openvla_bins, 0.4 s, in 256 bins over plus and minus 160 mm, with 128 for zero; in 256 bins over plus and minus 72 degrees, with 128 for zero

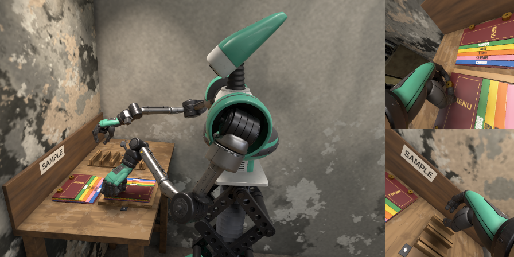R -444 59 1205, -39 88 28, -91 -32 -26, 21, tips 15 29 125, 24 65 125, 6 65 125, -10 40 66, -21 39 60. L -309 265 987, -6 93 35, 75 -19 63, 6, tips 18 -32 107, 18 -63 108, 7 -43 74, -10 -40 66, -21 -39 59. Base. Camera 1500, 6 -94 -35

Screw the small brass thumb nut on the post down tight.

128 128 128 128 128 128 58 128 128 128 128 128 128 128 128 128 128 128 128 128 128 128 126 129 127 124 189 151 0 129 119 122 130 137 122 128 128 125 128 128 126 128 128 127 128 128 128
